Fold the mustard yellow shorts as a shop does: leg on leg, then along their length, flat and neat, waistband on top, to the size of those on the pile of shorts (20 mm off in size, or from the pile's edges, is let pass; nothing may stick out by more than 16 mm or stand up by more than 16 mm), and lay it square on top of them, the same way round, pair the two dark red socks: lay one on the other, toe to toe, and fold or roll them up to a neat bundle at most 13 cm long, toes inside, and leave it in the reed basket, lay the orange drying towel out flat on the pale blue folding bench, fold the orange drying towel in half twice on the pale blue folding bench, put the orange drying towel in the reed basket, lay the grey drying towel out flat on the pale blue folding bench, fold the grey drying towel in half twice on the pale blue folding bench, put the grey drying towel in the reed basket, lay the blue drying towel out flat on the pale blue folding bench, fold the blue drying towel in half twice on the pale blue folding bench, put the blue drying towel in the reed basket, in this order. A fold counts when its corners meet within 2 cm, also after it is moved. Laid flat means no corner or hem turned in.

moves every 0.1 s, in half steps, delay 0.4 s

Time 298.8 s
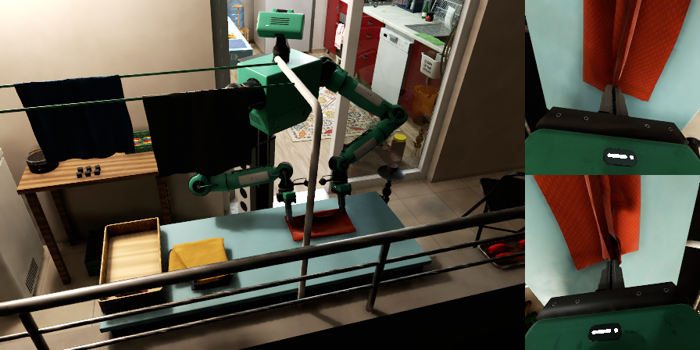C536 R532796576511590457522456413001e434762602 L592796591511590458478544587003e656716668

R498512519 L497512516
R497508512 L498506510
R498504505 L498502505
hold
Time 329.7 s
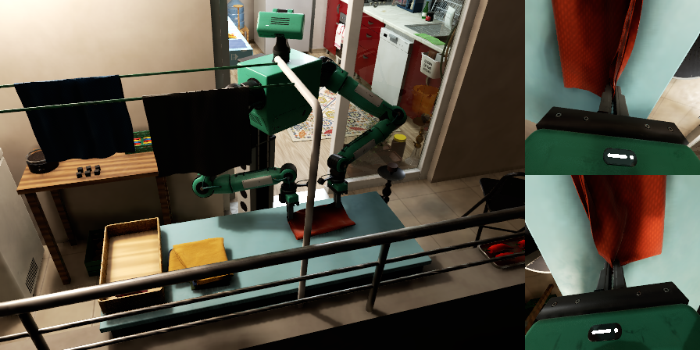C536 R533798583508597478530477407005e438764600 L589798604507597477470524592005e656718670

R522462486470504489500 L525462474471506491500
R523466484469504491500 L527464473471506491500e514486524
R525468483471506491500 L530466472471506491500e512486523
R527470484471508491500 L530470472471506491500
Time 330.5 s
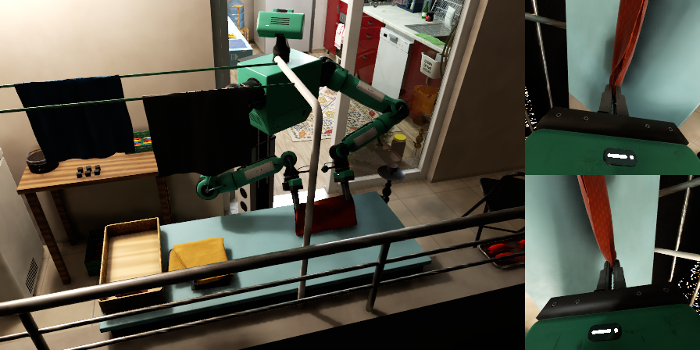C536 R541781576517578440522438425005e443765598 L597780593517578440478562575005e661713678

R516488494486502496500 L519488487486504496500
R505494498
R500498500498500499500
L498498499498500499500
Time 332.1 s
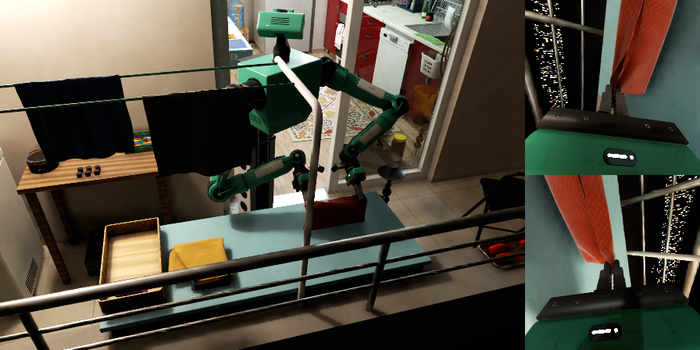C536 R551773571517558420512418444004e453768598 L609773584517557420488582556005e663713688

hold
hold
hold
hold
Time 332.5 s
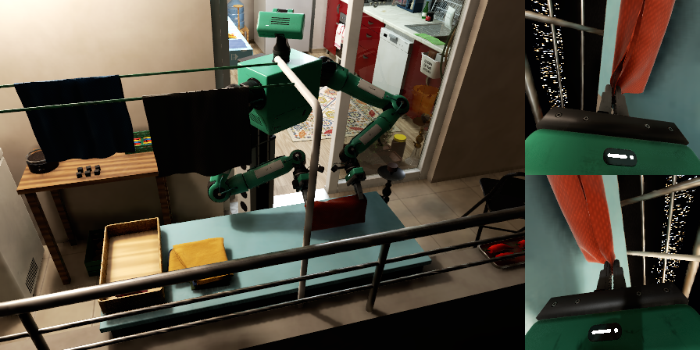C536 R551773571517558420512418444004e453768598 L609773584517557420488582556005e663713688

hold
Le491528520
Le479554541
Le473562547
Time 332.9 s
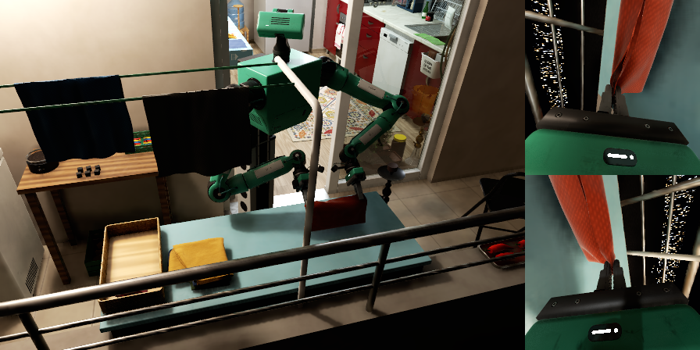C536 R551773571517558420512418444004e453768598 L609773584517557420488582556005e663713688

Le470562543
L497500501e466562542
Le462560540
Le458558536
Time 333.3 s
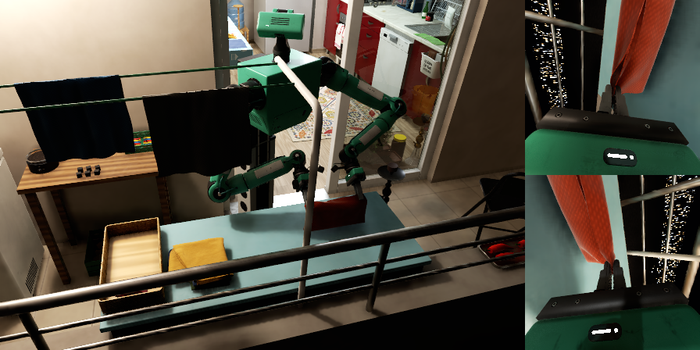C536 R551773571517558420512418444004e453768598 L609773584517558420488582556005e660722695

Le453560536
Le450558535
Le447558531
Le442556527
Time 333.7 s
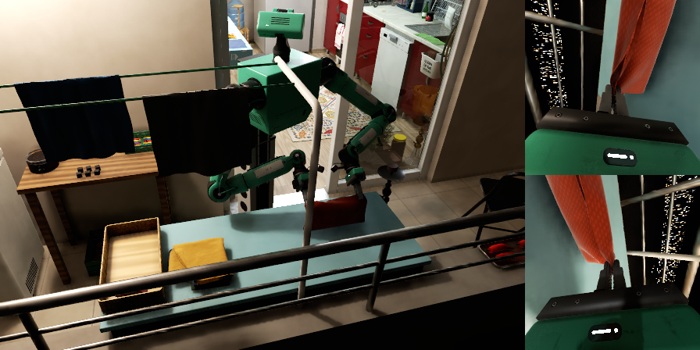C536 R551773571517558420512418444004e453768598 L608773584517557420488582556005e654732702

Le437554524
R497498501 Le430554524
Le426552520
L497498501500500500500e421552515
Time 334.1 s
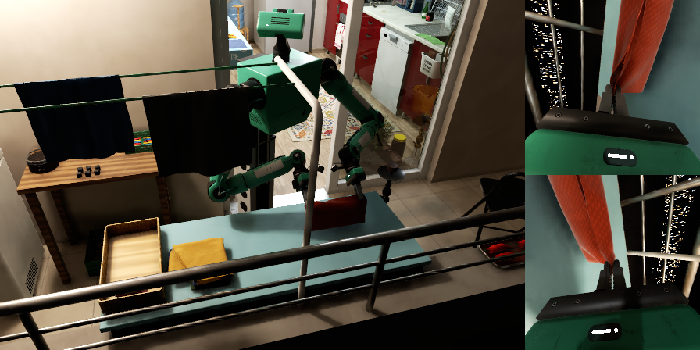C536 R551773572517558420512418444004e453768598 L609773584517557420488582556005e643744710

L497498501e416548511
Le412546507
Le424536503
hold
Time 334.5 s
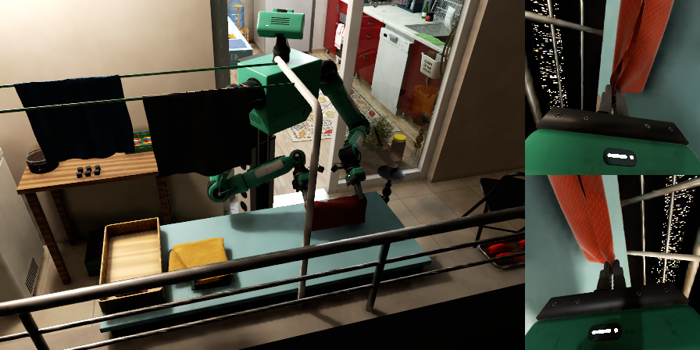C536 R551773572517558420512418444004e453768598 L609773584517557420488582556005e629756715

L499498502
hold
hold
hold
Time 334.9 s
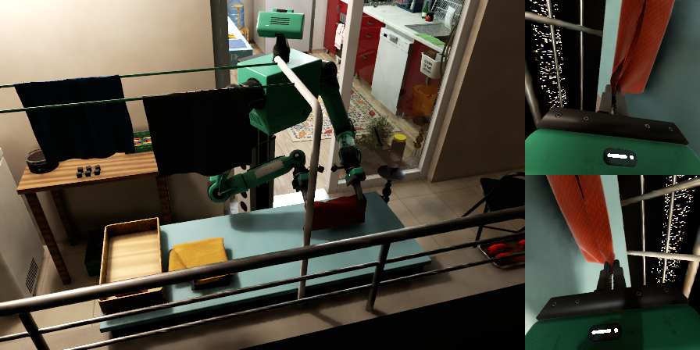C536 R551773571517558420512418444004e453768598 L608773584517558420488582556005e611766717

hold
R499496502 L499496502
R499486502e501488498 L499486502e495490498
R499470502e501470498 L499470502e495472498
R497458501e501458498 L497456501e499460497
R497450501e503458499 L497448501e502458495
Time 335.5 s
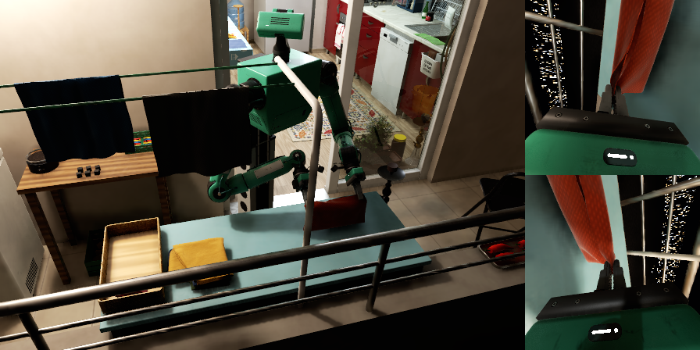C536 R551773571517558420512418444004e453768598 L608773584517557420488582556005e610766717

R497448501e504460500 L499448502e502458495
R499454502e503460499 L500454500e502458496
R499460502e501460498 L499460502e501460498
R499466502e498460499 L497466501e500460500
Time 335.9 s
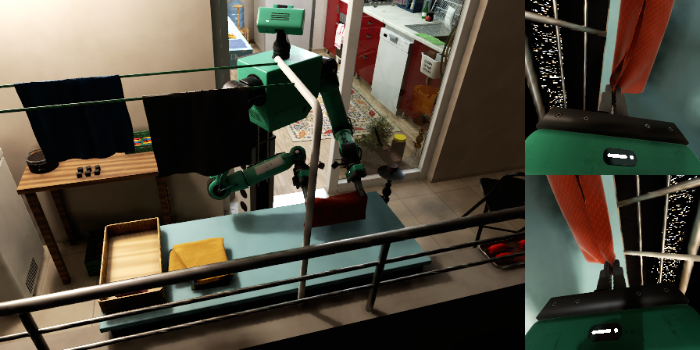C536 R551767572517558420512418444004e454763597 L609767584517557420488582556005e610761717

R497478501e497466501 L497478501e497466503
L499492502
hold
R500498500
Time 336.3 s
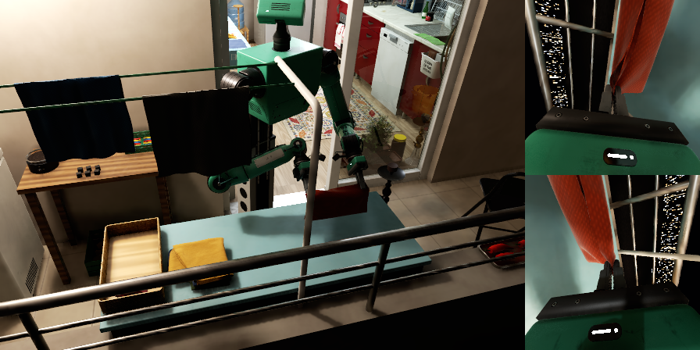C536 R551757572517558420512418444004e454754597 L609757584517557420488582556005e610752717

hold
hold
hold
B500499498
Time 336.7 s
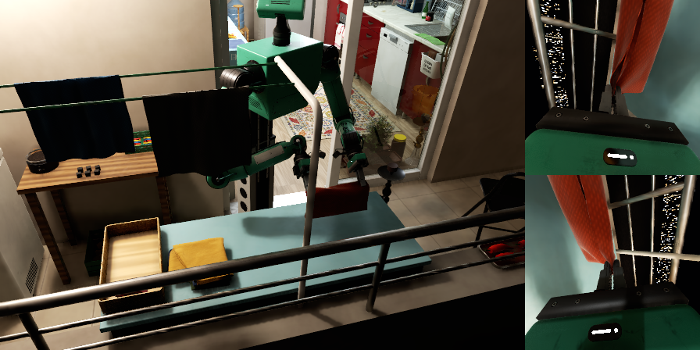C536 R550755572517558420512418444004e453749598 L608755584517557420488582556005e609748717

B499496491
B498490479
B496484465
B494479453
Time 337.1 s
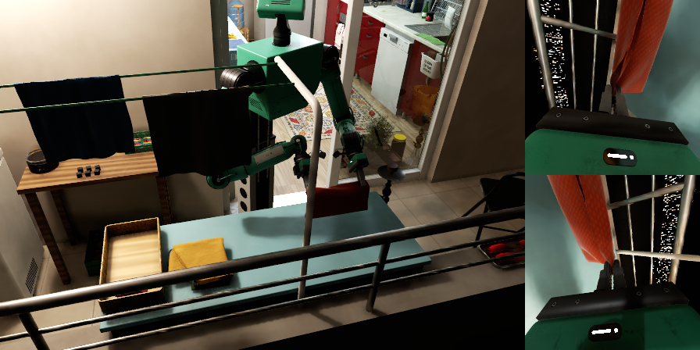C536 R551755571517558420512418444004e453749597 L609755584517557420488582556005e610748717

B492475444
B491471436
B491468430
B490467427
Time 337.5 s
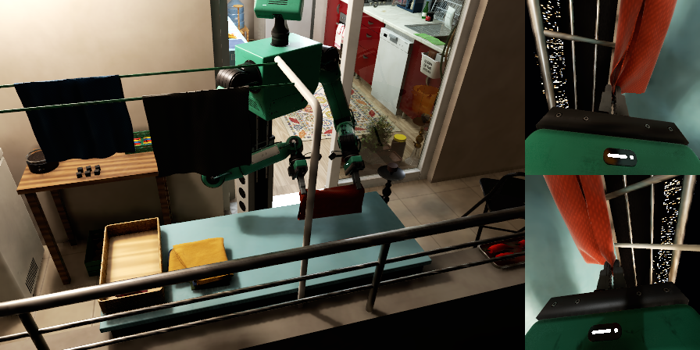C536 R541755568512558419509418443004e445749600 L600755577512557419491582557005e608748710

B490467425
B490468427
B491470433
B492472440
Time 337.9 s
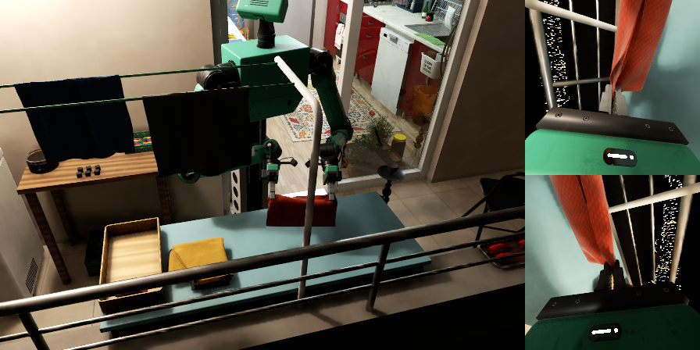C536 R507755560497558418498418442004e419749609 L566755557496557418502582557005e600748686

B494477450
B495483460
B497488472
B499494486
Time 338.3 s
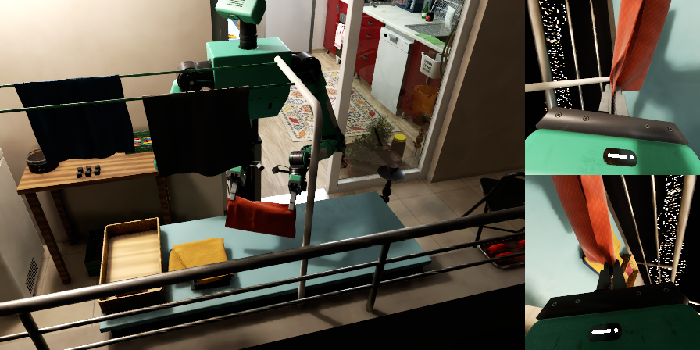C536 R467755559479558421485418444004e392749627 L524755543479557421515582555005e586748662

hold
B500500499
B501499497
R498498504 B501498495
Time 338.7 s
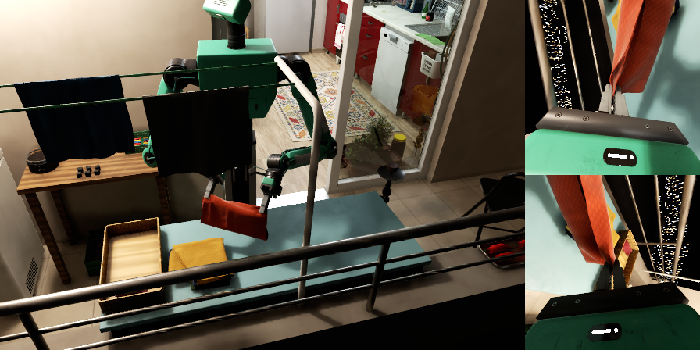C536 R444755562469558424478418447004e379749639 L499755540469557424522582553005e576748649

B502497494
B502497493
B502497491
B502497490
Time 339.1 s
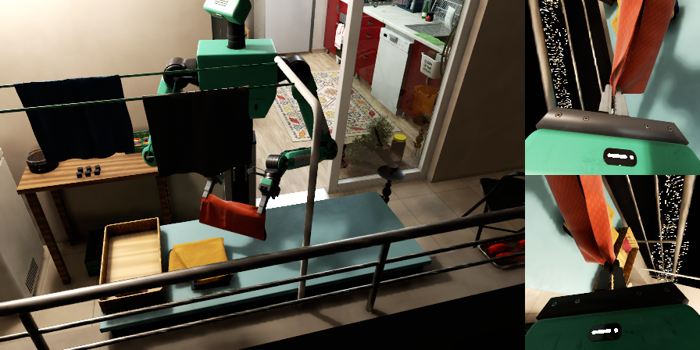C536 R443755562468558425478418447004e378749640 L498755539468557425522582553005e575748648

B503496488
B504495487
B504495486
B504495486
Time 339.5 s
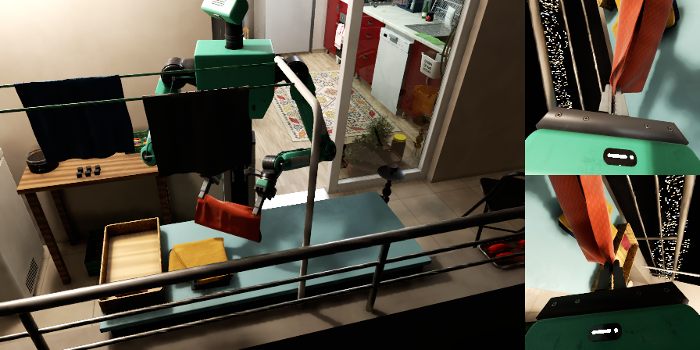C536 R439755562466558426477418447004e376749641 L493755538466557425524582552005e573748645

B503495485
B504495484
B504494483
B504494483
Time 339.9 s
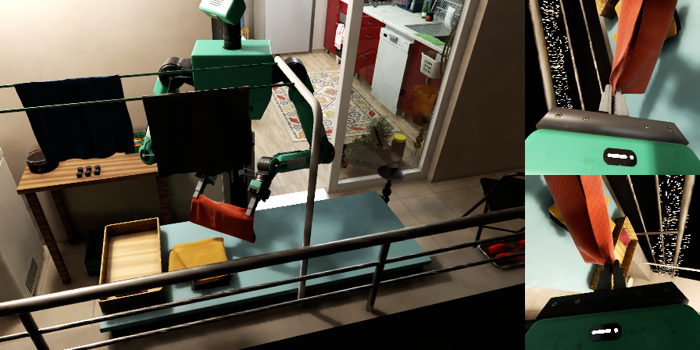C536 R433755562463558427475418448004e373749643 L486755536463557427526582551005e570748639

B504494483
B505494482
B505494482
B504494483
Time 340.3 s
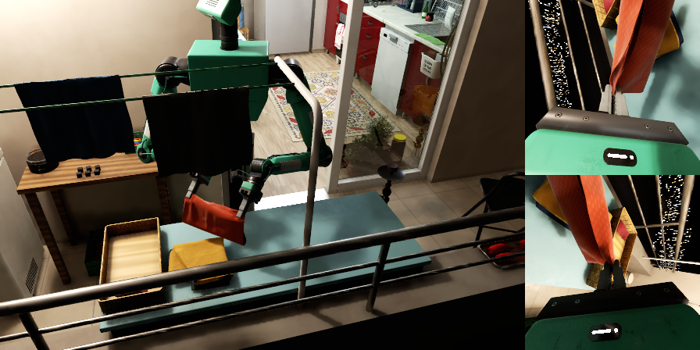C536 R425755563459558429472418450004e369749647 L476755533459557429528582550005e565748631

B504494484
B504494484
B504495484
B504495485
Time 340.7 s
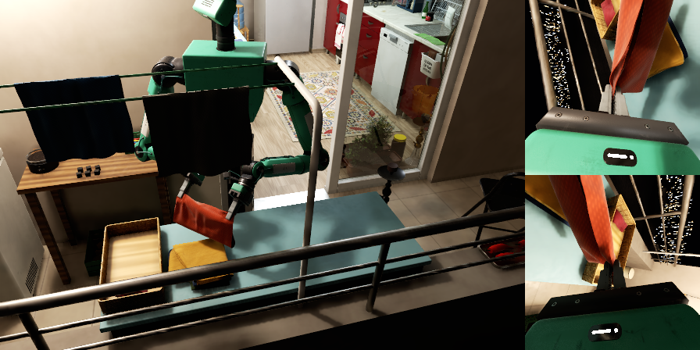C536 R417755563456558431469418451004e366749650 L467755531456557431531582548005e562748625

B504495486
B503495487
B503496488
B502497489
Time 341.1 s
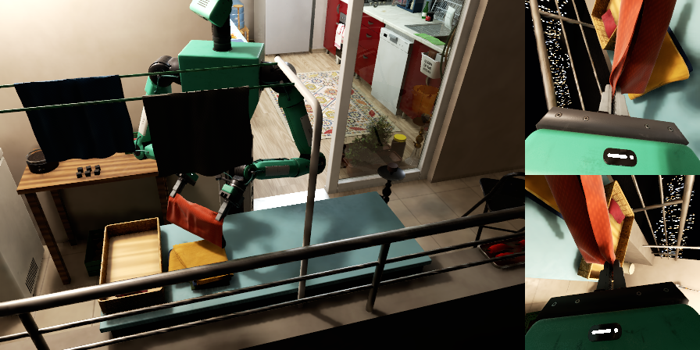C536 R408755564452558434467418453004e362749654 L457755530452557434533582547005e556748618

B502497491
B502497492
B502498493
B501498495
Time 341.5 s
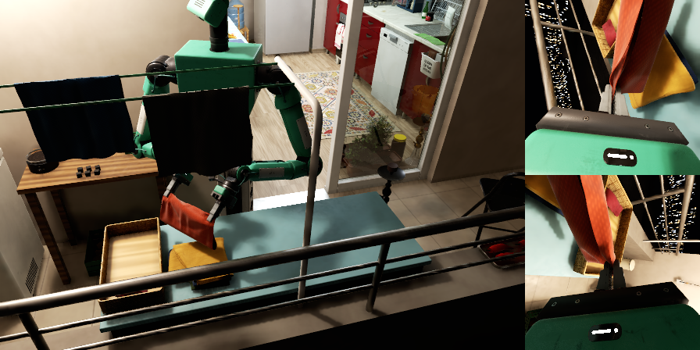C536 R403755565450558435465418454004e360749656 L450755529450557435535582545005e553748614

B501499497
B501499498
hold
hold
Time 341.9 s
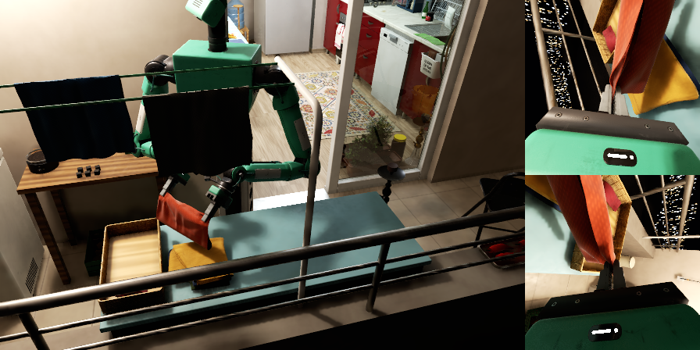C536 R399755566448558437464418455004e359749658 L445755528448557437536582544005e550748611

hold
hold
hold
hold
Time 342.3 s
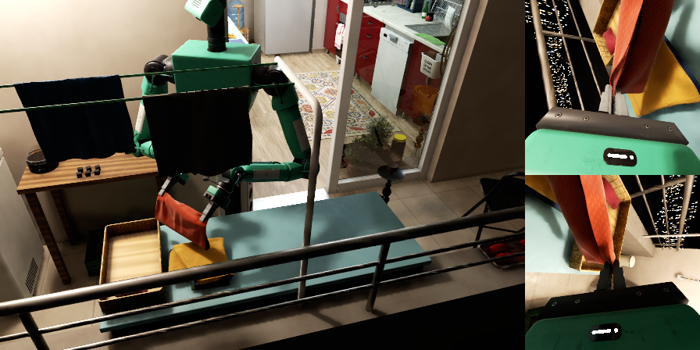C536 R398755566448558437464418455004e358749659 L444755528448557437536582544005e549748610

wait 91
B500499497
B502495485
B504490469
B505485453
B506481442
B506478435
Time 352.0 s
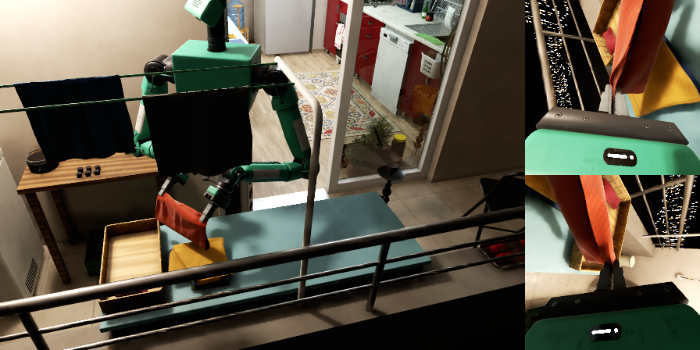C536 R397755567447557437463418456004e357749660 L443755528447557437537582544005e547748609

B506478435
B506480440
B505484448
B504488461
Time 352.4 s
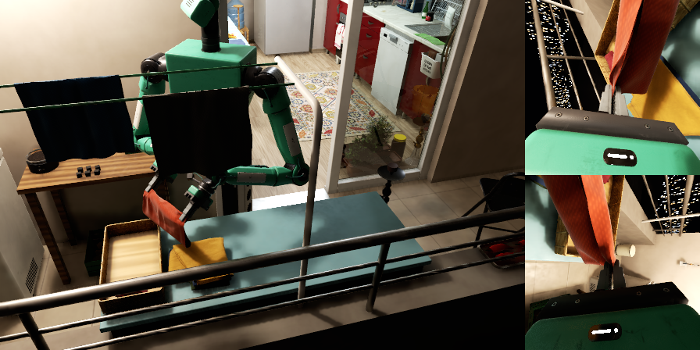C536 R380755574440558445458418461004e352749671 L420755531440557445542582539005e535748598

B503493478
hold
hold
hold
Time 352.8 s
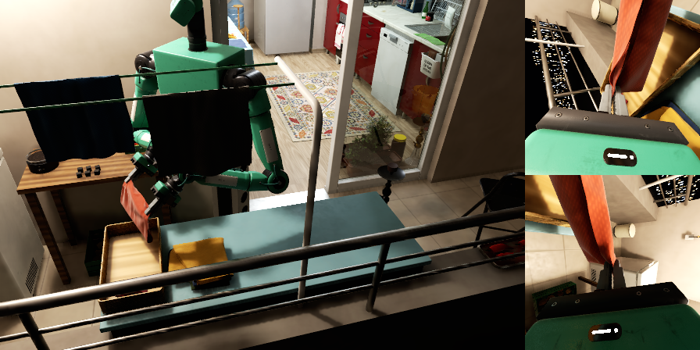C536 R355755590431558456451418469004e347749691 L386755540431557457549582530005e513748585

hold
hold
hold
hold
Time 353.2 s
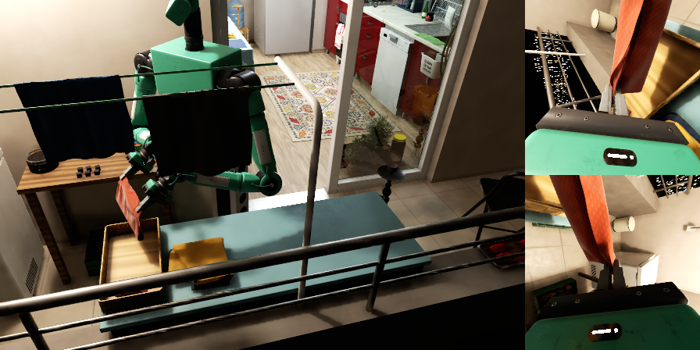C536 R351755594429558459450418471004e346749694 L380755542429557459550582529005e508748582

hold
hold
hold
hold
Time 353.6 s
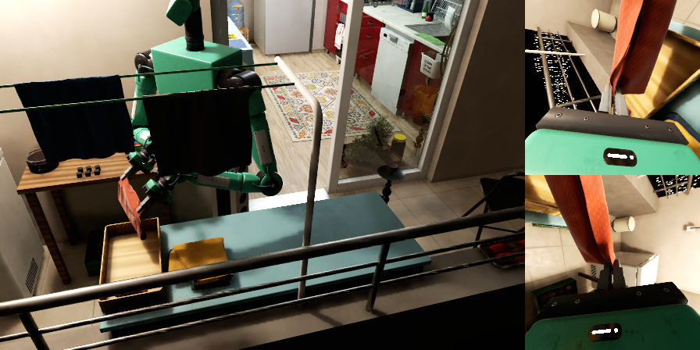C536 R351755594429558459450418471004e346749694 L380755542429557459550582529005e508748582

hold
hold
hold
hold
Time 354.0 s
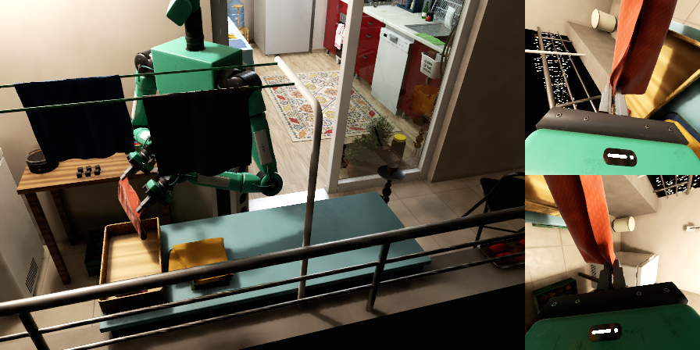C536 R351755594429558459450418471004e346749694 L380755542429557459550582529005e508748582

hold
hold
hold
hold
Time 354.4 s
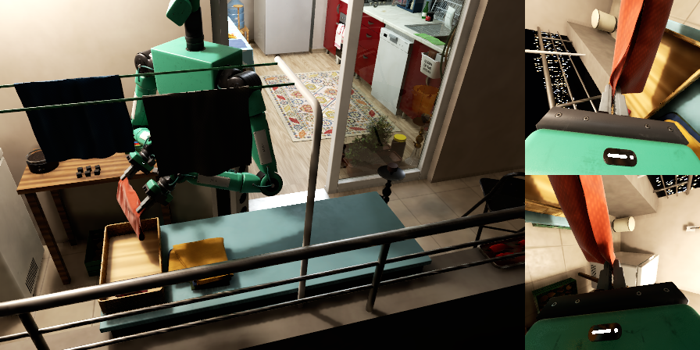C536 R351755594429558459450418471004e346749694 L380755542429557459550582529005e508748582

hold
hold
hold
hold
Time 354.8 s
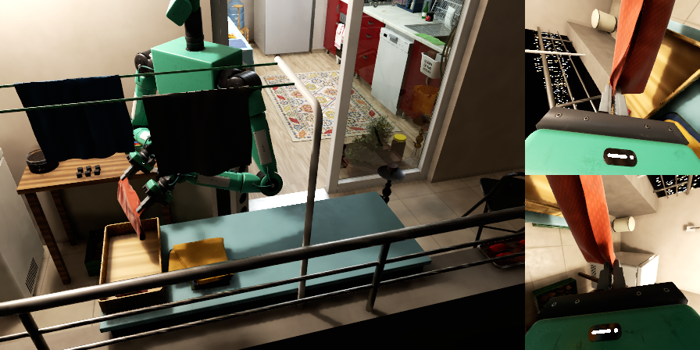C536 R351755594429558459450418471004e346749694 L380755542429557459550582529005e508748582

hold
hold
hold
R502498490500502500500 L497498488500502500500
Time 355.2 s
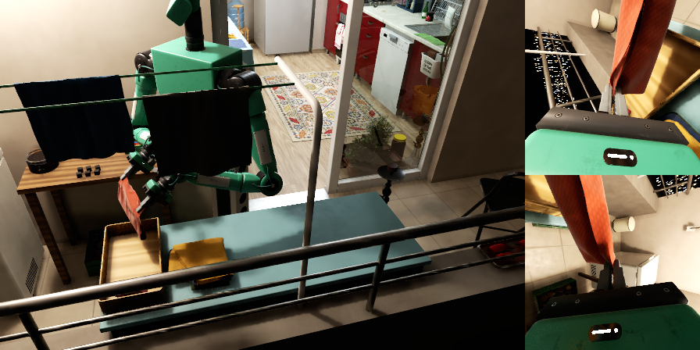C536 R351755594429558459450418471004e346749694 L380755542429557459550582529005e508748582

R502498475499506502500e533514475 L493498471499506502500
R502498461497510501500e554520467 L488498453499508502500
R503496453497510503500e551518455 L486496443499510502500
R504496451498510504500e551514450 L482496442498512504500
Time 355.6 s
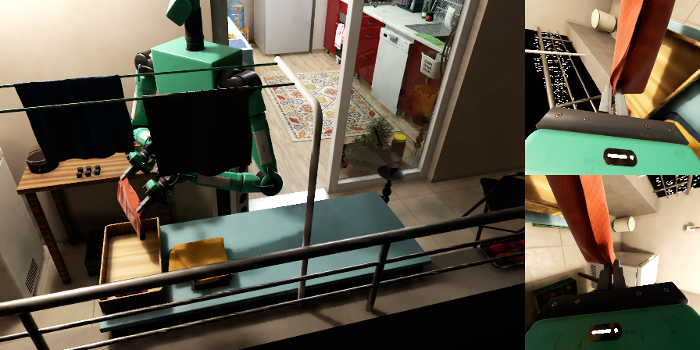C536 R351755594429558459450418471004e346749694 L380755542429557460550582529005e508748582

R500496452498512504500e557512451 L479498443498512504500
R499498453497512503500e544508450 L476496446499512502500
R496498455497512501500 L476496446497512501500
R494500454498510499500 L474498445497510501500
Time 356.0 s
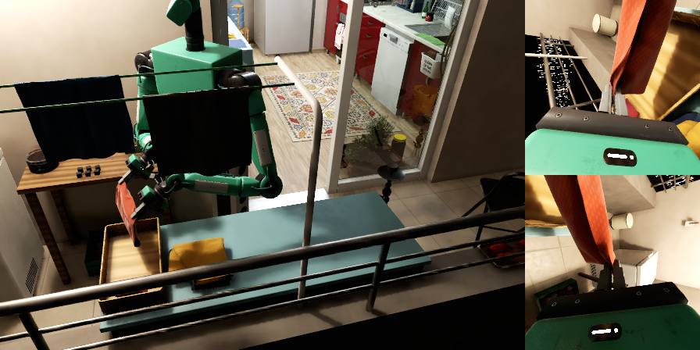C536 R351755584425556464450417475004e355753687 L377755531425556464550583525005e507744573

R492500455500510500500 L472500446500510500500
R489502456500510500500 L468502449501510498500
R487502455498512499500 L467502450501510498500
R485504456499512497500 L466504452501512498500
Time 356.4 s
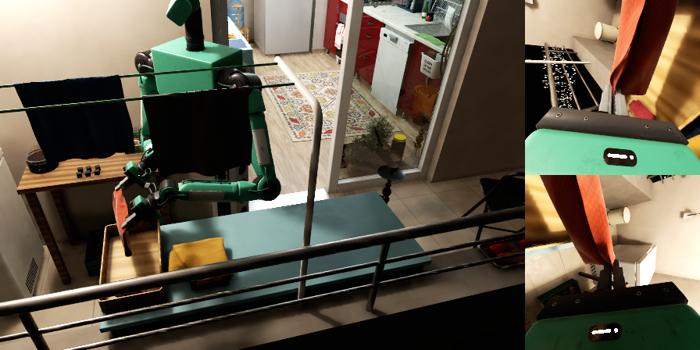C536 R350754574422555470449416481004e364755675 L372754518422554470551584519005e505738560

R485504460501510498500 L467504455501512498500e460472462
R488504473500506500500 L473502466500508500500e465482476
R491500485498504499500 L482500481498504499500
R495498496
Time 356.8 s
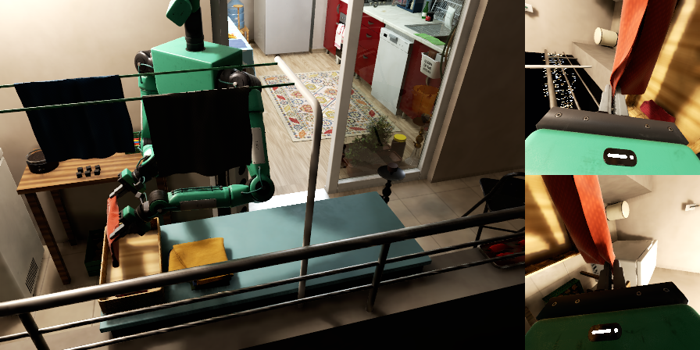C536 R348756563420555477447417485004e368754663 L364755506420555477553583516005e498731549

hold
L501498503
hold
hold
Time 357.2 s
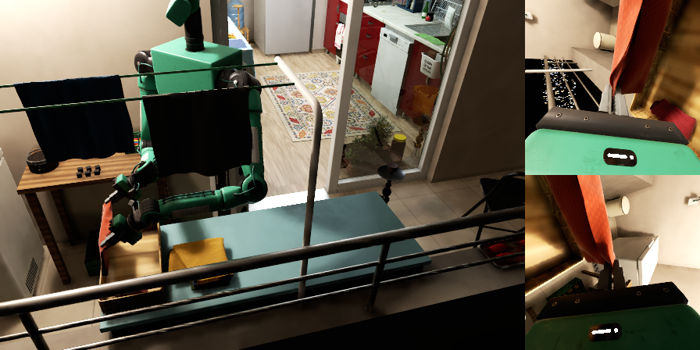C536 R346757557419556481446417487004e369752655 L359756499419556481554583513005e492726543

hold
L498498505
R498500504
hold
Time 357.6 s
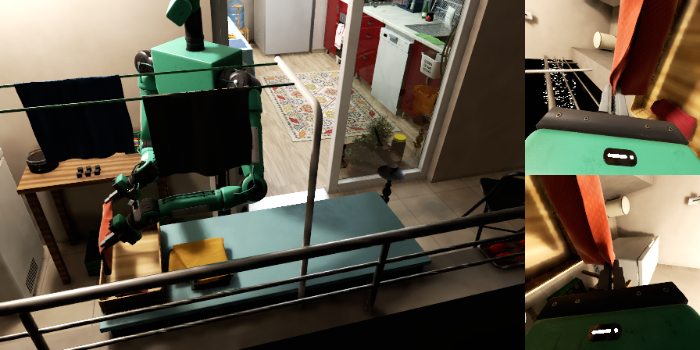C536 R346756557419556481446417487004e369752655 L359756499419556481554583513005e491726543

R498498504
hold
hold
hold
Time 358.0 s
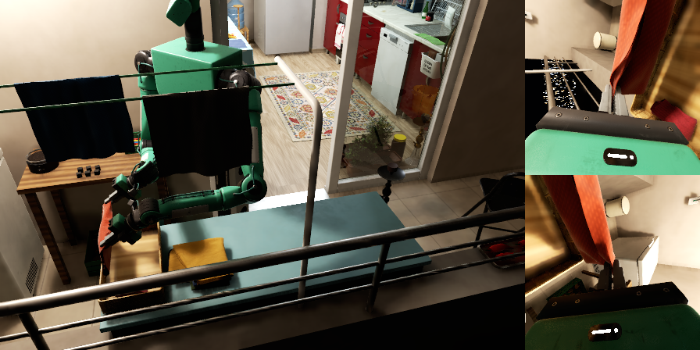C536 R345757557419556481446417487004e369752655 L359756500419556481554583513005e491726543

hold
hold
hold
hold
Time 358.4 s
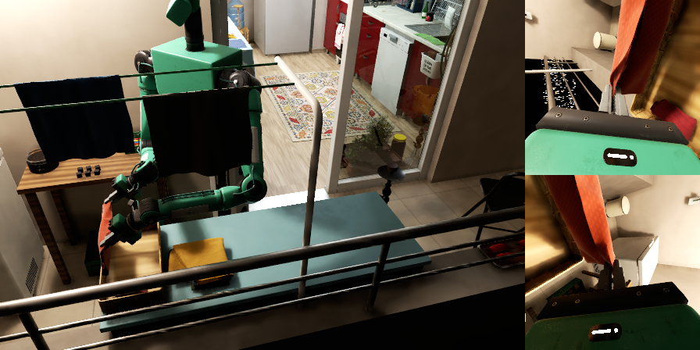C536 R345757557419556481446417487004e369752655 L359756500419556481554583513005e491726543

hold
hold
hold
hold
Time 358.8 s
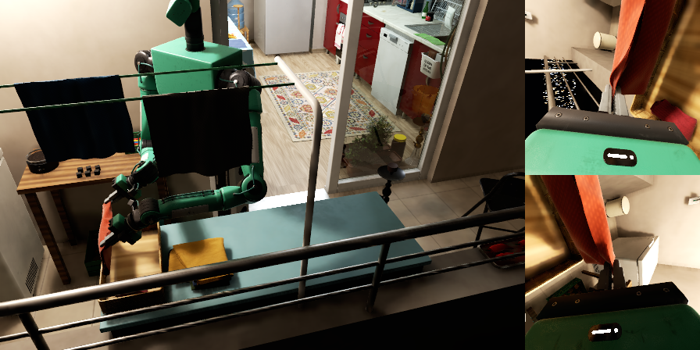C536 R345757557419556481446417487004e369752655 L359756500419556481554583513005e491726543

hold
R510506502501500498500 L508506501501500498500
R520516500501500494500 L518516499502500495500
R521530498502502490500 L521530498502500490500
